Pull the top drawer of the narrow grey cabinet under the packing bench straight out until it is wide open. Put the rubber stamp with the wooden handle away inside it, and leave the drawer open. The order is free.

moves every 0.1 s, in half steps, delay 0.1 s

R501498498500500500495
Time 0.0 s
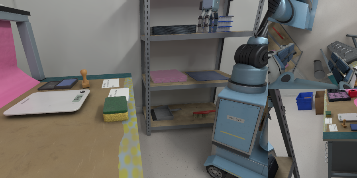C521 R590499454500600500433500426120

R492510482498504504500
R478528461496508507488
R463542442496512512500
R457550429494514515493
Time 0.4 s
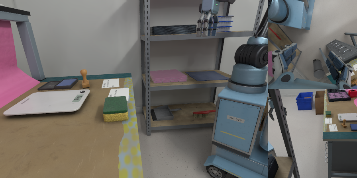C521 R585505446495600498429495430108

R451554422491516516500
R451556422491516516493
R450556423491516516500
R450556423491516518493
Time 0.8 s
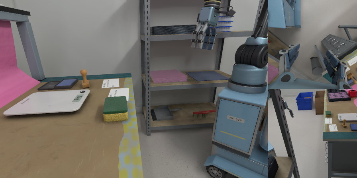C521 R574518430483598495422483440094

R450556421491516518500
R450556421491516516493
R449556422491516516500
R450556423491516516494
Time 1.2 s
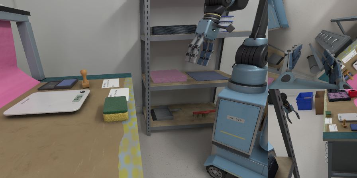C521 R563531413470595492418470451079

R449556425491516516500
R446558428491516516493
R445560429491516516500
R443562433491516516494
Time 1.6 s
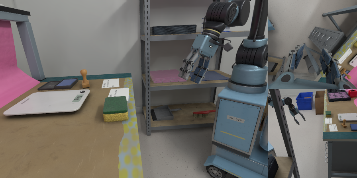C521 R551544397458590491417458463065

R440564438493516517500
R440564443493516517493
R438566446491516516500
R435568452491516516493
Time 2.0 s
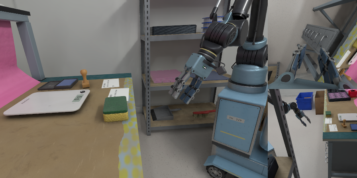C521 R537559384445583492420445476051

R431568459492516514500
R430570465492516514494
R431570472494516515500
R433566477494514515500
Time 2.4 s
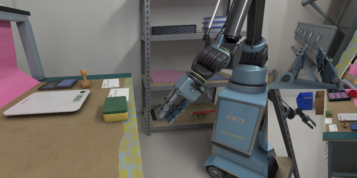C521 R522575377435576495424435489037

R442556485495512513497
R456544492494510511500
R474526497497506505500
R489508499
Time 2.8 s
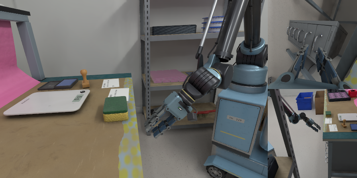C521 R511585375429571497429429497034

hold
hold
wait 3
R502498496
hold
